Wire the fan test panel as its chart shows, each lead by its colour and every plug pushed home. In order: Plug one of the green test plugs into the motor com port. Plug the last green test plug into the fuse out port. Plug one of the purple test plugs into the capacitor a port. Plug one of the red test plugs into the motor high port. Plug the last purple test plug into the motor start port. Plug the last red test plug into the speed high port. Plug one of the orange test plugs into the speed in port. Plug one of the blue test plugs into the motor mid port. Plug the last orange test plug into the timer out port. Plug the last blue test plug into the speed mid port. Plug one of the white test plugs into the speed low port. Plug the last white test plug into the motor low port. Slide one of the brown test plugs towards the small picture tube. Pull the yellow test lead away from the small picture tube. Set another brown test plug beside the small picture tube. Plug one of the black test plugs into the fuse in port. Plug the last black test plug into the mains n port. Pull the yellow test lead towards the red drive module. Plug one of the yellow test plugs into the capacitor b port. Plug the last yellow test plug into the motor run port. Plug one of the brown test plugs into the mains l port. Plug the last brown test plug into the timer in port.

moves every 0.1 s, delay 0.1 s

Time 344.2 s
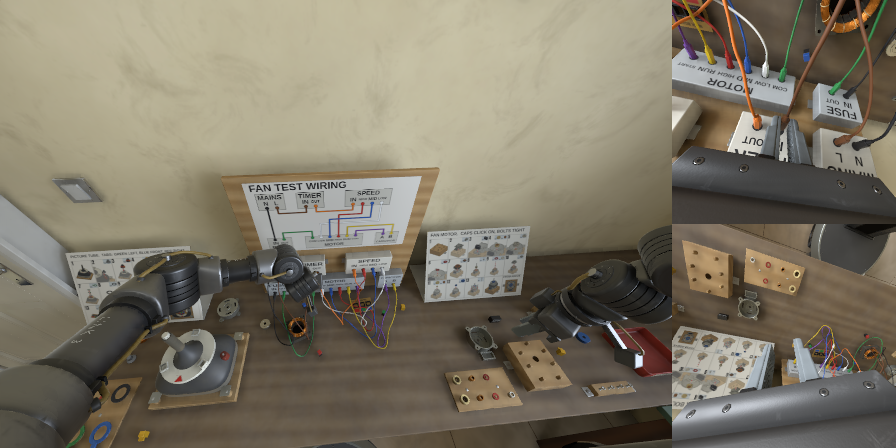C542 R606632309489598516416499446028e658556258 L474674370494581559400500490011e418596317

L500500509
L499500511
L499499514
L498500517
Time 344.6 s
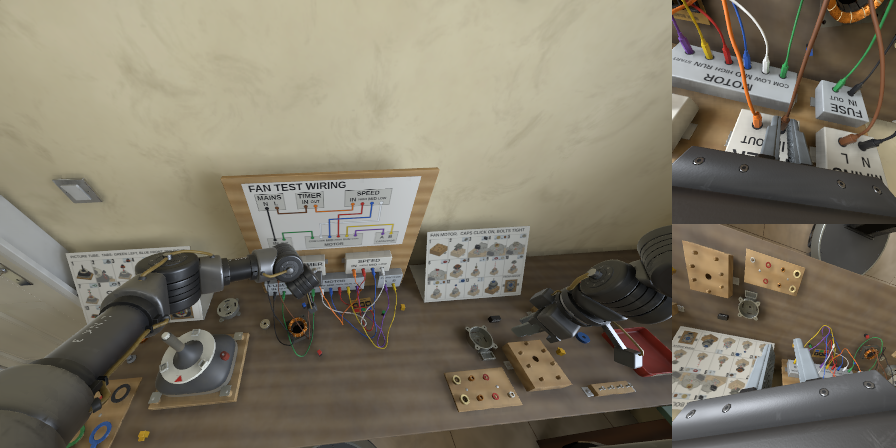C542 R606632310489598516416499446028e658557258 L474675373494581559400500490011e419596317

L498500517
hold
L498500513
hold
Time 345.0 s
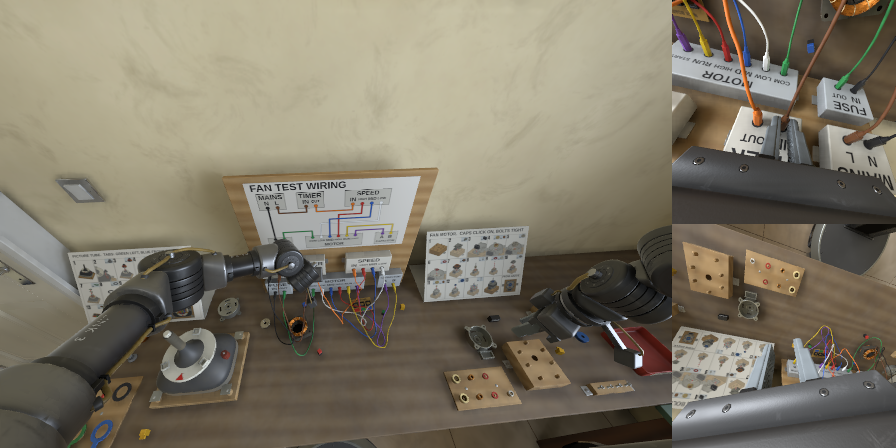C542 R606632310489598517416500446028e658557260 L474675377495582557400500491011e420595320

hold
L499499508
L499499503
L500499500e498498501
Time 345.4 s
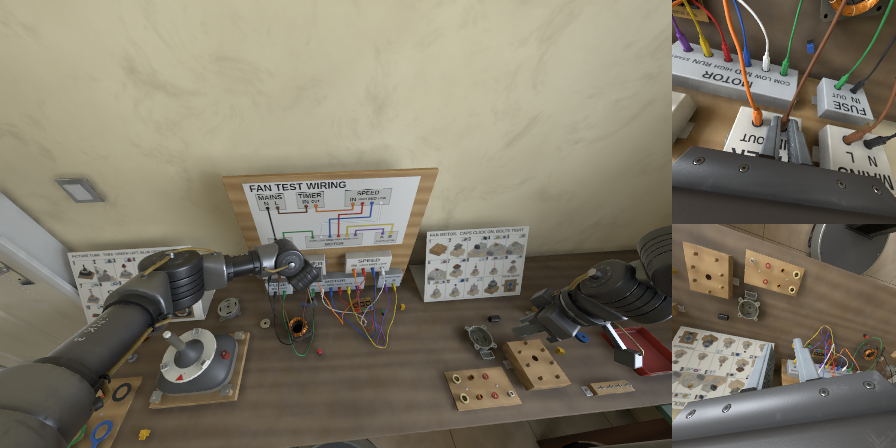C542 R606632310489598517416499446028e658557260 L474675377495582557400500491011e420595319

L500499498502500500517
L500499498501500500500
hold
hold
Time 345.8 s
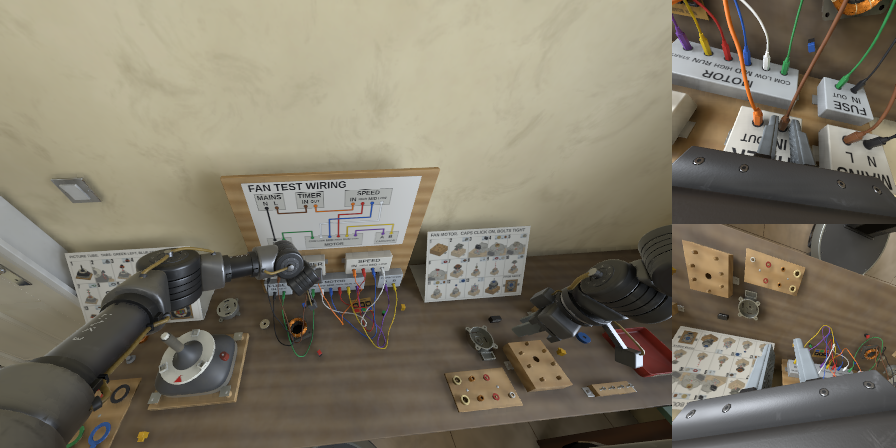C542 R606632309489598516416499446028e658556258 L474674374494581559400500491023e419594318

hold
hold
L500495494
L500488486
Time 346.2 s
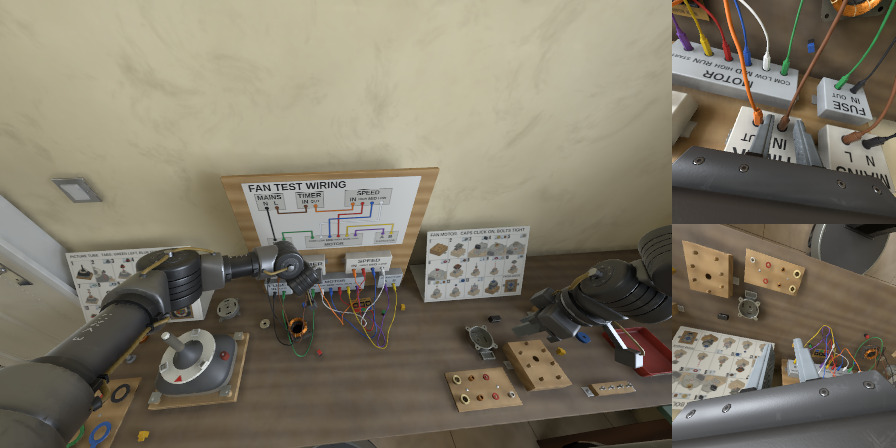C542 R606632309489598516416499446028e658556258 L474674374494581559400500490028e419594318

L495479476500501500500
L488473470499503500500
L473473469499505500500e465491494
L460477471498507500500e452486490
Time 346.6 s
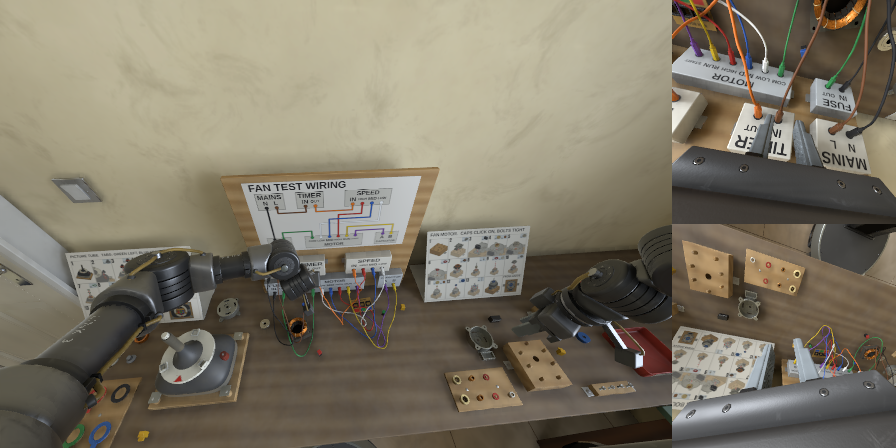C542 R606632309489598516416499446028e658556258 L472667366495581559400500492028e414594317

L450481473497508500500e442483484
L447484475496508501500e439483479
L447486476496508501500e440483473
L447487475495508501500
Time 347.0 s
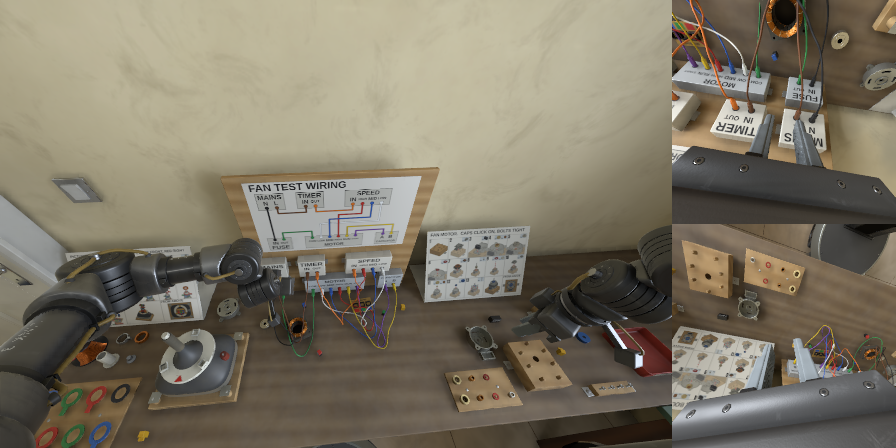C542 R606632309489598516416499446028e658556258 L454658355501583556400500503028e392588311

L447488473493508502500
L447488472492508502500
L448489470491508503500
L449490469491507503500
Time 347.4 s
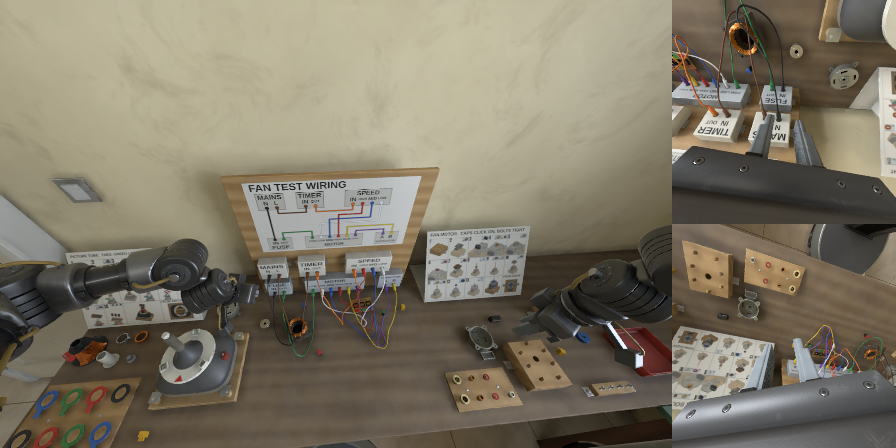C542 R606632309489598516416499446028e658556258 L433653344505587549401498514028e369581297

L451489466490507503500
L452488464490507503500e468475459
L455487461490507503500
L458486459490506503500
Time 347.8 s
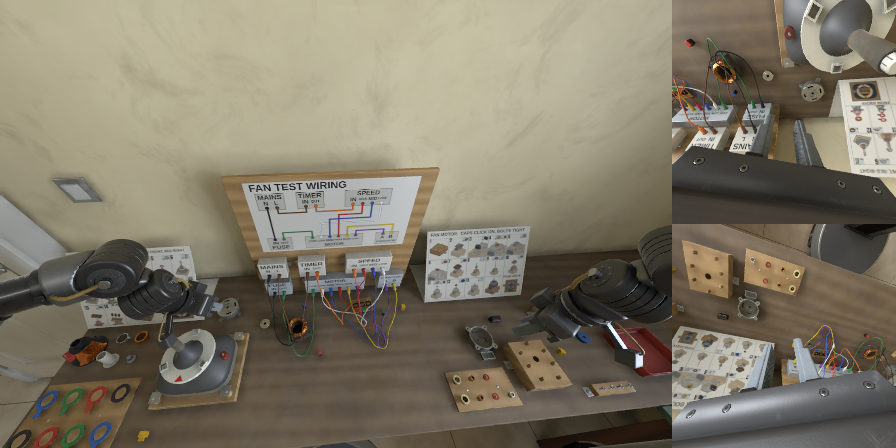C542 R606632309489598516416499446028e658556258 L415649332506592538403497524028e354572280

L461484456491506502500
L464481456493506501500
L466480455494506500500
L470480456495505500500
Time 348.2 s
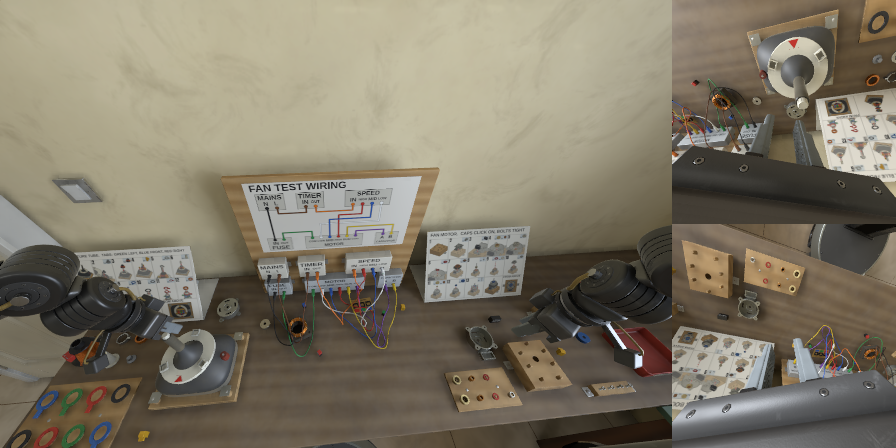C542 R606632309489598516416499446028e658556258 L396642313506597525406497534028e345564261

L476482462496504500500
L482485470497503500500
L488489480498502499500
L492493487499502499500
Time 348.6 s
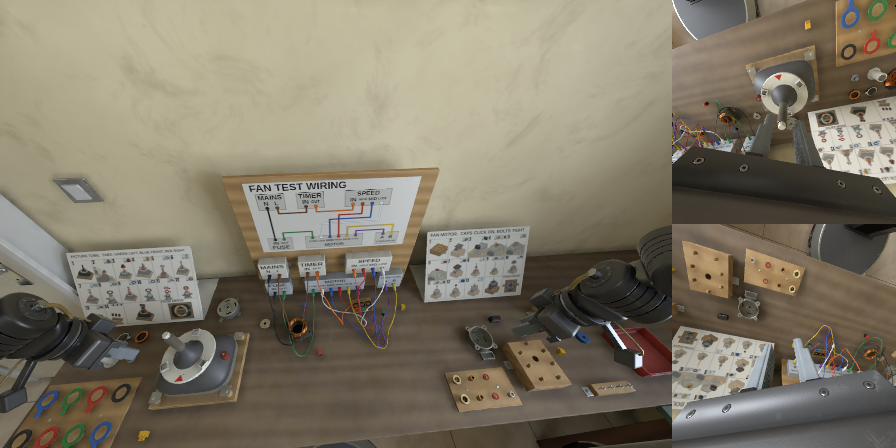C542 R607632310489598516416499446028e658557259 L386634298508598519408500540028e340558241

L496497492
L498498496
hold
hold
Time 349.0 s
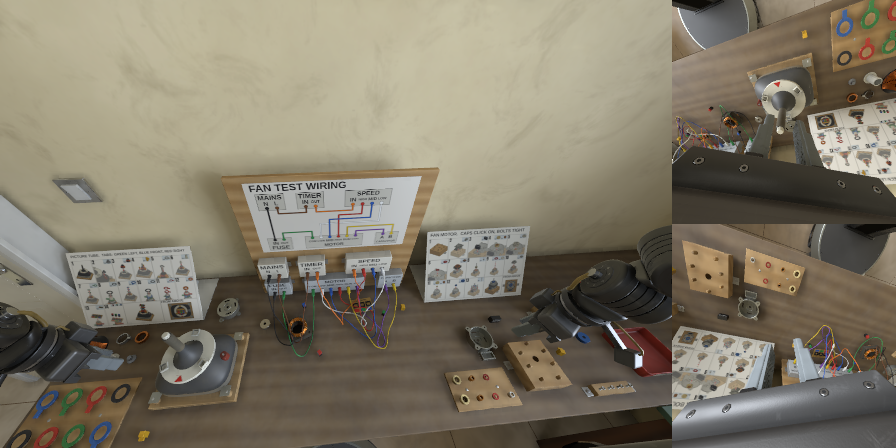C542 R606632309489598516416499446028e658557258 L384632293509598518409501542028e340556235

L500500500
hold
hold
hold
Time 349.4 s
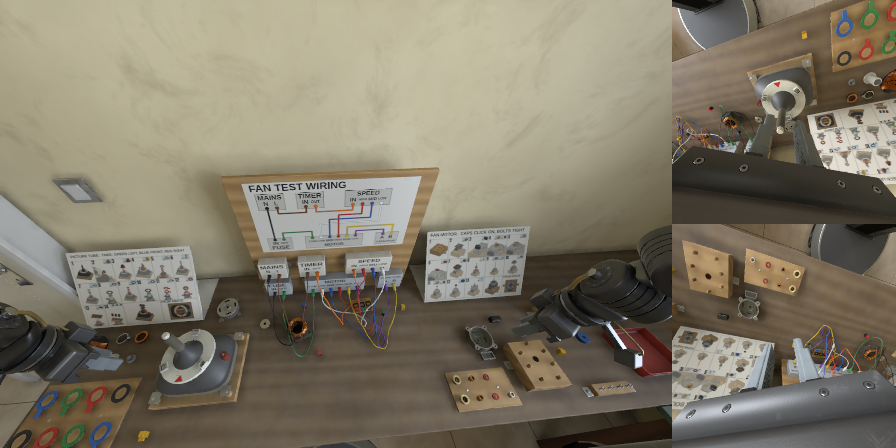C542 R606632309489598516416499446028e658557258 L383632293509598518409501541028e340556235

hold
hold
hold
hold
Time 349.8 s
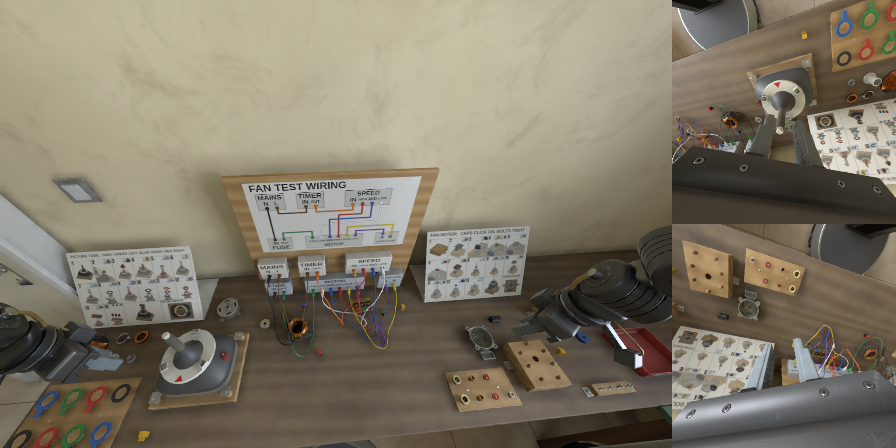C542 R606632309489598516416499446028e658557258 L383632293509598518409501541028e340556235

done
